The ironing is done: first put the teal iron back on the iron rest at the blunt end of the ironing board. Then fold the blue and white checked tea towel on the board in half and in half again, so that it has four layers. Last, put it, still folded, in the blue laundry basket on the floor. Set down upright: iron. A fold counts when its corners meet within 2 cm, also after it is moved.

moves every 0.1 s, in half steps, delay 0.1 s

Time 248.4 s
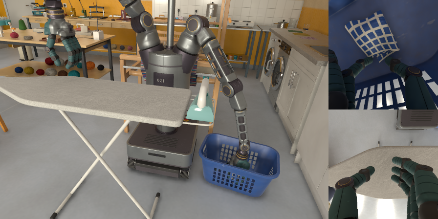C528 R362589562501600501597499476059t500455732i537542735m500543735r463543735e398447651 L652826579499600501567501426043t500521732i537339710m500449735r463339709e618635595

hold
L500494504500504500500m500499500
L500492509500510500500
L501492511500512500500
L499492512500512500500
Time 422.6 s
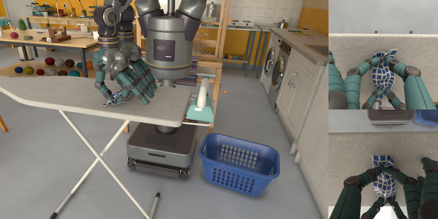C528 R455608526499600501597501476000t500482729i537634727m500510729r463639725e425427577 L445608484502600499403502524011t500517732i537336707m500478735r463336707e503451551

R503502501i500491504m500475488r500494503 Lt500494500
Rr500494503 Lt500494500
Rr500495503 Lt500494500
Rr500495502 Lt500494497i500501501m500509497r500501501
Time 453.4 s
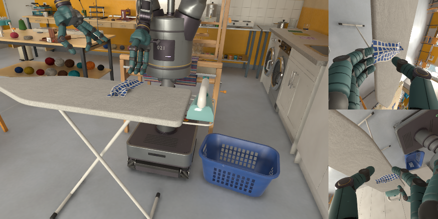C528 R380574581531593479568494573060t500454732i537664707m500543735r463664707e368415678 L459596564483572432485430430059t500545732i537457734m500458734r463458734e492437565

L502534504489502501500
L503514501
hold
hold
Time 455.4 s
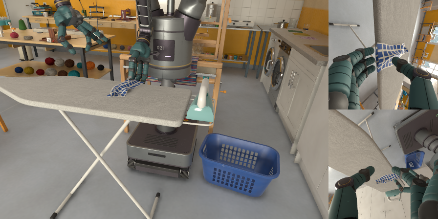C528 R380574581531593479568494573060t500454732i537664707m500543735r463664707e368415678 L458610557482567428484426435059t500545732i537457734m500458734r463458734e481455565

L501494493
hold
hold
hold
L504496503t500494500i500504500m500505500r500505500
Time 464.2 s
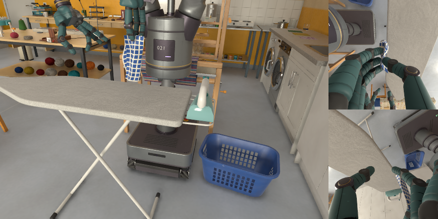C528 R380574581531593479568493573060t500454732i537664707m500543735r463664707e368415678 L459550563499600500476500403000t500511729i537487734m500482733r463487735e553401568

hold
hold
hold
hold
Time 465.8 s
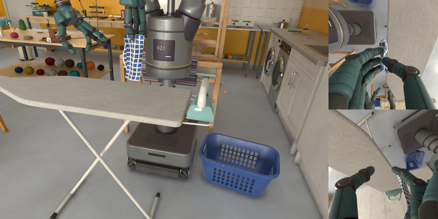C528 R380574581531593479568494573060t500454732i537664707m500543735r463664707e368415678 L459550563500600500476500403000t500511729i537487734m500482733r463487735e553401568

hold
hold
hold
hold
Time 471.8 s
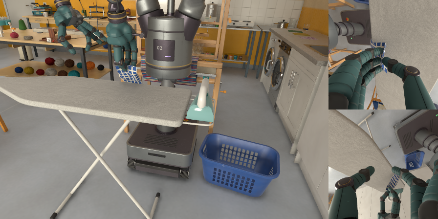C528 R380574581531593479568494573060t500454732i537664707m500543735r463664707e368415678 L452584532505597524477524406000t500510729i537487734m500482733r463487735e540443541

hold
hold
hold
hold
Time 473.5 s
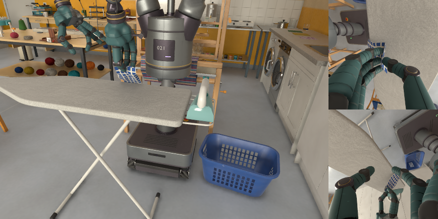C528 R380574581531593479568494573060t500454732i537664707m500543735r463664707e368415678 L451584528505597524477525406000t500510729i537487734m500482733r463487735e539446540

L498496479
L498498483
L499498489
L501498497
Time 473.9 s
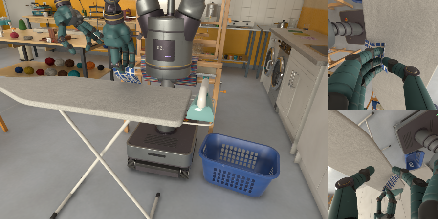C528 R380574581531593479568494573060t500454732i537664707m500543735r463664707e368415678 L450584524505597524477525406000t500510729i537487734m500482733r463487735e538447540

hold
hold
hold
hold
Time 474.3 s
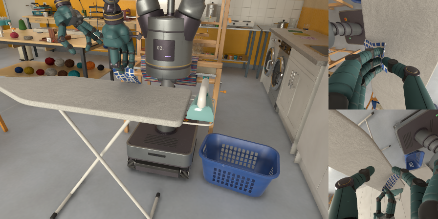C528 R380574581531593479568494573060t500454732i537664707m500543735r463664707e368415678 L449584523505597524477524406000t500510729i537487734m500482733r463487735e537448540

hold
hold
L502496504
hold
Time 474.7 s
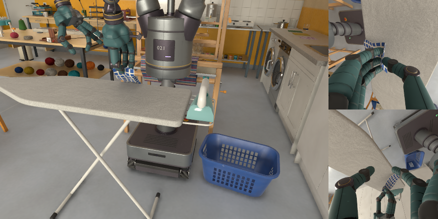C528 R380574581531593479568493573060t500454732i537664707m500543735r463664707e368415678 L449584523505597524477524406000t500510729i537487734m500482733r463487735e537447540

hold
hold
hold
hold
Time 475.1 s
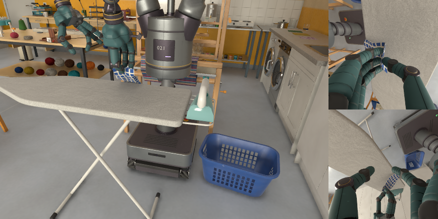C528 R380574581531593479568493573060t500454732i537664707m500543735r463664707e368415678 L449584523505597524477524406000t500510729i537487734m500482733r463487735e537447540

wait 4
L503498501
L501498493502500499500
L498500483
L497500477504500498500
L495500478
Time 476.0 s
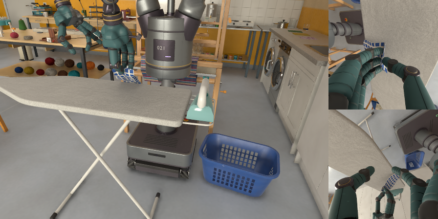C528 R380574581531593479568494573060t500454732i537664707m500543735r463664707e368415678 L449585520506597525477526406000t500510729i537487734m500482733r463487735e536450539

L496500479502500499500
L498500483502500499500
L501498488
hold
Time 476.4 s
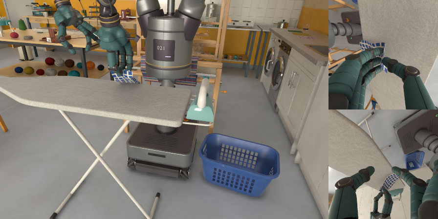C528 R380574581531593479568494573060t500454732i537664707m500543735r463664707e368415678 L448585517507596527477528407000t500510729i537487734m500482733r463487735e534453538

hold
L504496503498500501500
hold
hold
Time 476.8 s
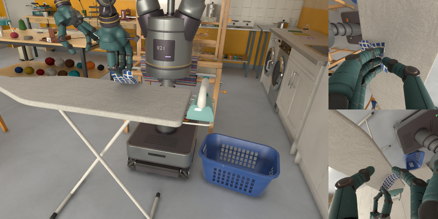C528 R380574581531593479568494573060t500454732i537664707m500543735r463664707e368415678 L448585517507596527477528407000t500510729i537487734m500482733r463487735e533454538

hold
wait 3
R516500496503506501500e494506492
R531502491507514501500e496504479
R553506484513522503500e507490452
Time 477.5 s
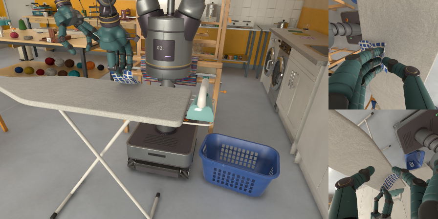C528 R382575580530593480571492570060t500454732i537664707m500543735r463664707e368415677 L448585517506596527477528407000t500510729i537487734m500482733r463487735e534454538

R561508480516528505500e519478427
R571510477519532506500e520480420
R573510476520532508500e514492423
R571510477520532508500e505504427
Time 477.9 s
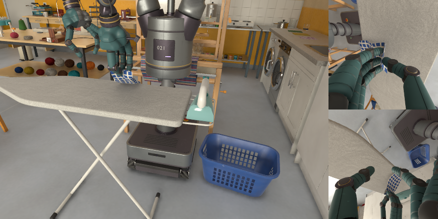C528 R393578576524596484583488554060t500454732i537664707m500543735r463664707e371412667 L448585516506596527477528407000t500510729i537487734m500482733r463487735e533454538

R569510478519530506500e505508423
R567510477518530504500
R569512476518530504500
R574512473518532504500
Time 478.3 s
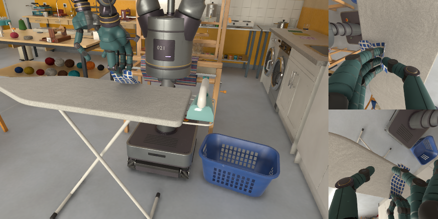C528 R406581572518598492593485533060t500454732i537664707m500543735r463664707e373411652 L448585517506596527477527407000t500510729i537487734m500482733r463487735e533453538

R584516470518534504500
R594518468514532502500
R602522463511530499500
R607524463504526495500e522530412
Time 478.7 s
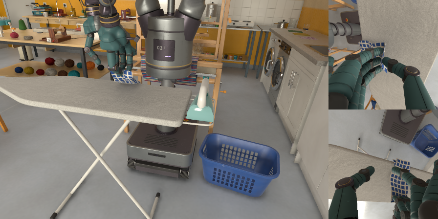C528 R422585566515599500599485509060t500454732i537664707m500543735r463664707e379412633 L448585516506596527477527407000t500510729i537487734m500482733r463487735e533453538

R608524465502524495500e523532418
R608524465499522494500e529528422
R607524463498522492500e540524421
R602524463496520493500e544522423
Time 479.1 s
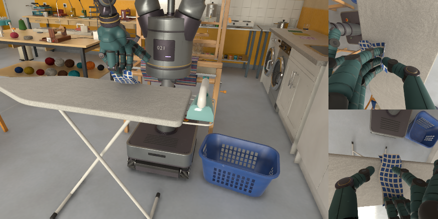C528 R446592557518598499598482488060t500454732i537664707m500543735r463664707e388418612 L448585517506596527477528407000t500510729i537487734m500482733r463487735e533453538

R595520467496518493500e547520429
R578516473497514495500e540516443
R557510480497512495500
R533504490
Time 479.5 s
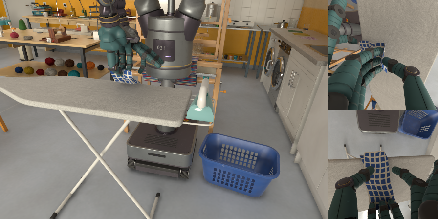C528 R460596551521598496595479478060t500454732i537664707m500543735r463664707e396419601 L448585516506596527477528407000t500510729i537487734m500482733r463487735e533453538

hold
hold
hold
hold
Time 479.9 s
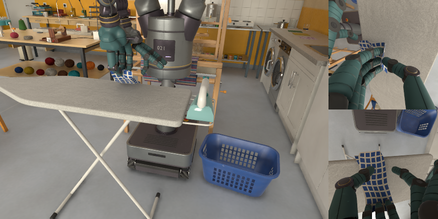C528 R463596550522597495595478477060t500454732i537664707m500543735r463664707e399420599 L448585517506596527477528407000t500510729i537487734m500482733r463487735e533453538

hold
hold
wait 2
R503508501
R505520502
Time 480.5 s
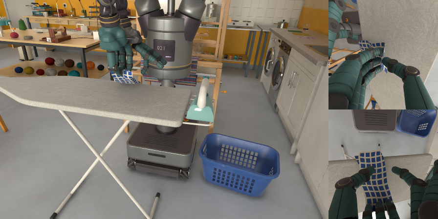C528 R463597550522597495595477477060t500454732i537664707m500543735r463664707e399420599 L448585517506596527477528407000t500510729i537487734m500482733r463487735e533454538

R506528504
R506526504
R506524504
R506520504
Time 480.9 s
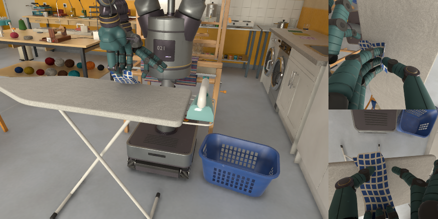C528 R464603550522597495595477477060t500454732i537664707m500543735r463664707e401423594 L448585517506596527477528407000t500510729i537487734m500482733r463487735e533454538

R505512504
hold
hold
R504496503
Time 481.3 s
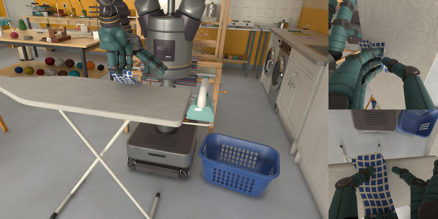C528 R464605550522597495595477477060t500454732i537664707m500543735r463664707e402424593 L448585517506596527477528407000t500510729i537487734m500482733r463487735e533453538

R504498503
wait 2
R503498501
R503500501
hold
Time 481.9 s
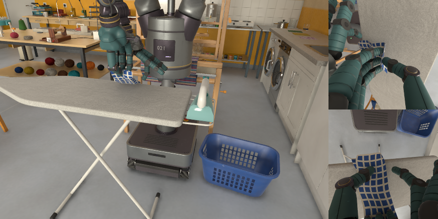C528 R464605550522597495595477477060t500454732i537664707m500543735r463664707e402424592 L448585517506596527477528407000t500510729i537487734m500482733r463487735e533454538

hold
hold
R502498504
hold
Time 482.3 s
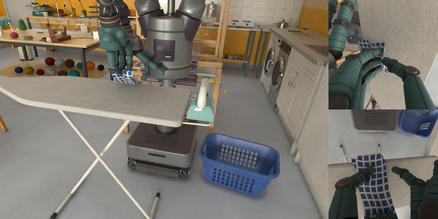C528 R464605550522597495595477477060t500454732i537664707m500543735r463664707e403424592 L448585517506596527477528407000t500510729i537487734m500482733r463487735e533454538

Rt500501500
hold
R504500503
hold
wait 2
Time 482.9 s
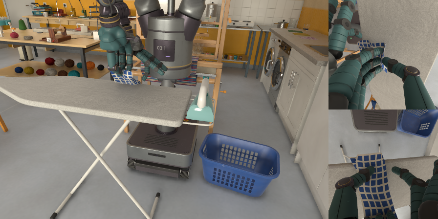C528 R464605550522597495595478477060t500455732i537664707m500543735r463664707e403424592 L448585517506596527477528407000t500510729i537487734m500482733r463487735e533454538

Rt500500499
hold
Rt500499500
hold
hold
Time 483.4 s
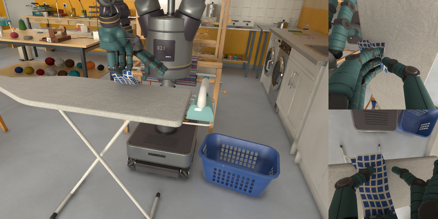C528 R464605550522597495595477477060t500455732i537664707m500543735r463664707e403424592 L448585517506596527477528407000t500510729i537487734m500482733r463487735e533454538

hold
hold
R503500501
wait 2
R501498502
hold
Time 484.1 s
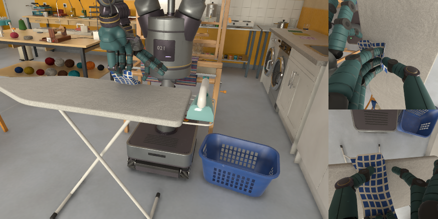C528 R464605550522597495595478477060t500455731i537664707m500543735r463664707e403424592 L448585517506596527477528407000t500510729i537487734m500482733r463487735e533454538

Rt500499501
hold
hold
hold
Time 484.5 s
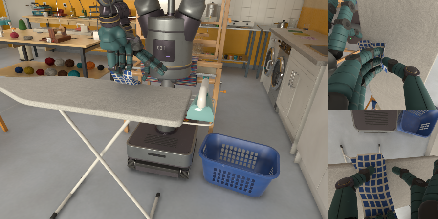C528 R464605550522597495595478477059t500455732i537664707m500543735r463664707e403424592 L448585517506596527477528407000t500510729i537487734m500482733r463487735e533454538

hold
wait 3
R499498503
R492498502
R489498501
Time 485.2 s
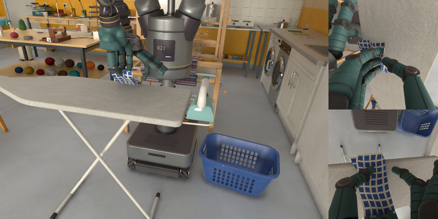C528 R464605550522597495595478477059t500455732i537664707m500543735r463664707e402424592 L448585517506596527477528407000t500510729i537487734m500482733r463487735e533454538

R488498502t500498500
R489498501
R489498501
hold
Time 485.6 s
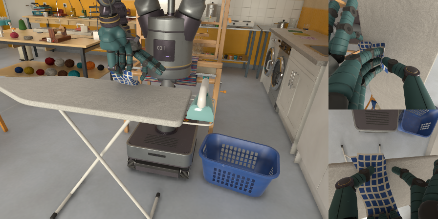C528 R461605550522597495595477477060t500455732i537664707m500543735r463664707e400425594 L448585517506596527477528407000t500510729i537487734m500482733r463487735e533454538

hold
hold
hold
Rt500498501
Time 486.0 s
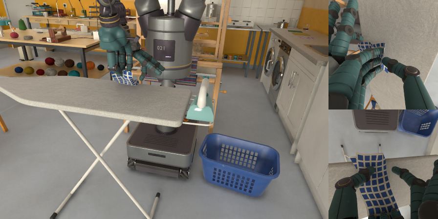C528 R461605550522597495595477477060t500455732i537664707m500543735r463664707e399425594 L448585517506596527477528407000t500510729i537487734m500482733r463487735e533454538

R501490502
R501476502
R504464503t500499500
R510458502t500501500
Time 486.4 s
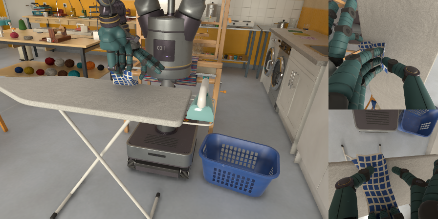C528 R460603550522597495595477477061t500453733i537664707m500543735r463664707e399424595 L448585516506596527477528407000t500510729i537487734m500482733r463487735e533454538

R522464500t500501499 L501502497502500499500
R536474495 L497512490504500500500
R546486494 L494522483508500498500
R549492490 L494526480508500498500
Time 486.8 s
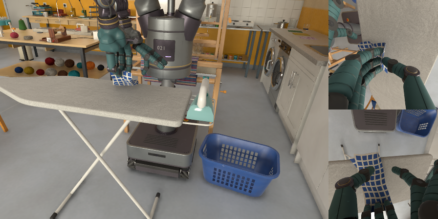C528 R466596549522597494595477477060t500454732i537664707m500543735r463664707e402419597 L447588515507595530477531408000t500510729i537487734m500482733r463487735e531458538

R552494491 L494526483508500498500
R553494493 L494524483508500498500
R550494497 L494522483508500498500
R543496496 L494524483506500499500
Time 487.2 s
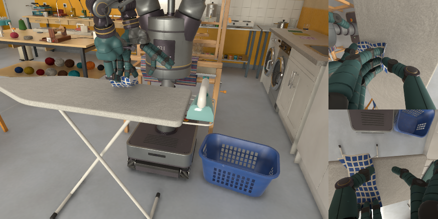C528 R475596548522597495595478477060t500454732i537664707m500543735r463664707e407419593 L446593511509593536478537410000t500510729i537487734m500482733r463487735e526467537

R529496496 L492524484506500499500
R515498499 L492522484504500498500
R504498503 L494516489504500498500
L498508496
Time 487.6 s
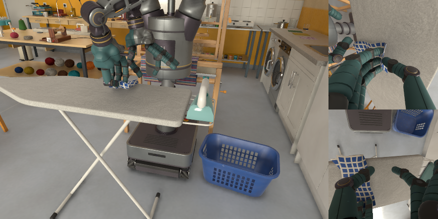C528 R479596547522598495595478477060t500455732i537664707m500543735r463664707e412418590 L444598508510590542478543412000t500510729i537487734m500482733r463487735e519478538

Lm500514494
hold
L503494501
hold
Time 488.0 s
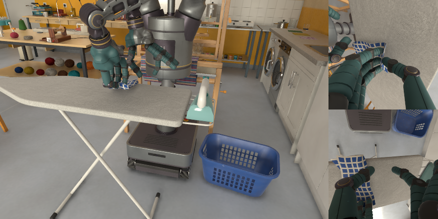C528 R479596547522597495595477477060t500455732i537664707m500543735r463664707e412419591 L444598508510590542478543412000t500510728i537487734m500482733r463487735e517481538

L503496501
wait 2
R497506508
R490516516
R488522520
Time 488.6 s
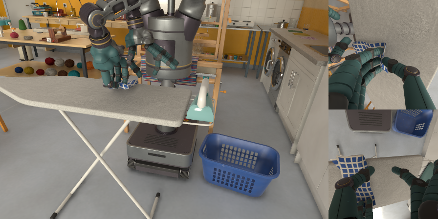C528 R479596547522597495595477477060t500455732i537664707m500543735r463664707e412419590 L444598507510590541478543412000t500510728i537487734m500482733r463487735e517480538

R488518515
R485512510
R486508507
R486508507
